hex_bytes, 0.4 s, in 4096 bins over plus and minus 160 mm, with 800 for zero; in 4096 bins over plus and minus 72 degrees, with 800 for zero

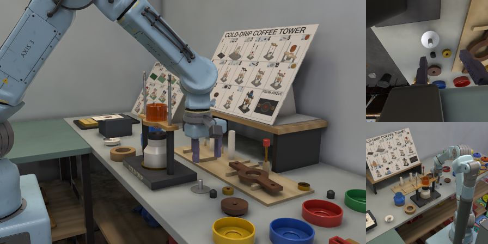R 36 256 770, 1 100 0, 82 -1 58, 59. Camera 1146, 0 21 98, 100 0 0

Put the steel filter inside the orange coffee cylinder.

7FD7FAA73800800800C07
